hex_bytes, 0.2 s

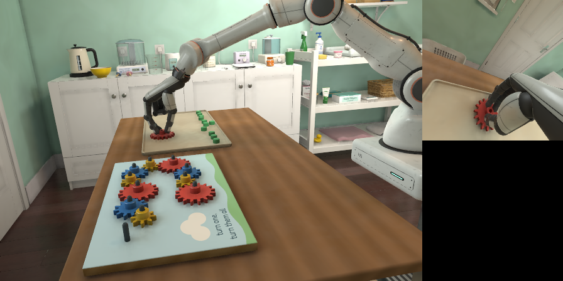R -193 311 1108, 0 100 0, -97 0 23, 13, tips 21 47 176, 34 82 178, 9 82 178, -14 57 92, -30 56 82. Base. Camera 348, -2 31 95, 100 5 0

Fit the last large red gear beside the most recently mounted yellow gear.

7FD806792800800800FFF8018197FB7F37F48028008008008018007E68078047E6800800800
